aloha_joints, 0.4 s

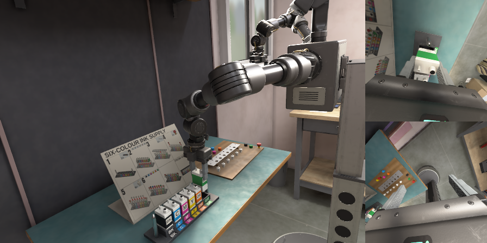R joints 145 38 -126 125 -68 35 -164, 420 -280 431, 0 -1 -100, -42 -91 0, 110. L joints 103 79 -127 108 -66 -5 21, 360 545 132, -1 0 -100, -99 10 1, 51. Torso joints 906. Base. Camera -133 1209 606, 61 -74 -28, -78 -61 -10
[1.797, 1.386, -2.218, 1.893, -1.160, -0.092, 0.375, 0.46, 2.524, 0.656, -2.191, 2.180, -1.185, 0.604, -2.871, 1.00, 0.906, 0.000, 0.000, 0.000]

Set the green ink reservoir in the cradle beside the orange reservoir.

[1.739, 1.375, -2.228, 1.870, -1.085, -0.112, 0.389, 0.39, 2.524, 0.657, -2.191, 2.180, -1.185, 0.604, -2.871, 1.00, 0.906, 0.000, 0.000, 0.001]
